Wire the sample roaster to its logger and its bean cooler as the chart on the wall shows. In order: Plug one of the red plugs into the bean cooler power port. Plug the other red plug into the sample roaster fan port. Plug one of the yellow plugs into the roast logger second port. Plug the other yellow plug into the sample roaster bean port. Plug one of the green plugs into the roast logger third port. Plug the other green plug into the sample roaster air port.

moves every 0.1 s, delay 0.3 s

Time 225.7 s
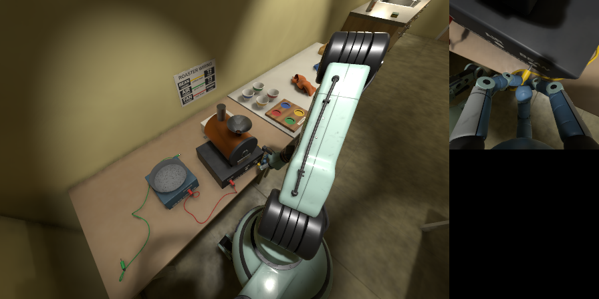C555 R551682350452586519572527564011t500488640i500508642m518490595e567542335

R499501502497500505500
R499501504493500509500
R500501505491500512500t500505499i502491500
R500501504490500513500t500510495i501491499
R500502503490500513500t500512494i501490499
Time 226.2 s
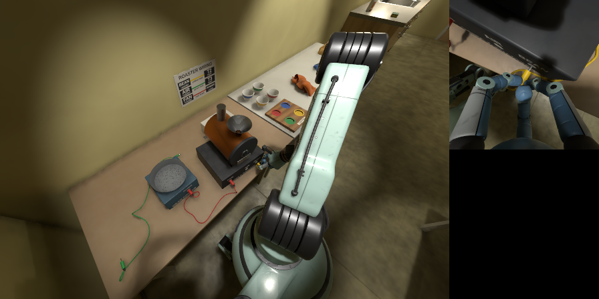C555 R551682351448584516571532563011t500488640i499508642m518490595e569544336

R500502504490500513500t500513493i500490497
R500502504490501513500t500514493i499489496
R500502504490501513500t500514493i499489496
R500502503490500513500
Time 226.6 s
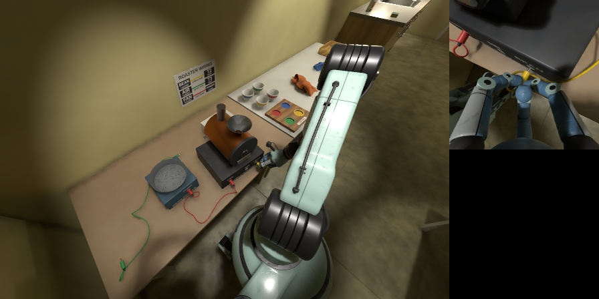C555 R550682352432573503562556556011t500490641i497509642m518490595e574552339

R500502503491500512500
R499502502495500508500
hold
hold
